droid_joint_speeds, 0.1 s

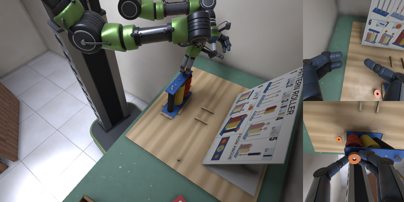R joints -45 23 75 39 -87 119, 403 205 187, -13 -5 -99, 36 -93 1, 21, tips 0 -19 144, 12 19 145, -12 19 146. L joints 48 -12 105 57 -86 39, 457 418 172, 68 18 -71, 25 -97 0, 46, tips 0 32 129, 12 -31 131, -12 -31 131. Torso joints 834. Base. Camera 737 -282 687, -48 40 -78, 67 74 -4

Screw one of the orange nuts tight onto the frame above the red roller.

[0.00, 0.00, 0.01, 0.00, 0.00, 0.00, 0.80, 0.000, -0.018, 0.000, 0.000, 0.017, 0.002, 0.000, 0.018, -0.001, 0.00, 0.00, 0.01, 0.00, 0.00, 0.00, 0.64, 0.000, 0.000, 0.000, 0.000, 0.000, 0.000, 0.000, 0.000, 0.000, 0.000, 0.000, 0.000, 0.00]
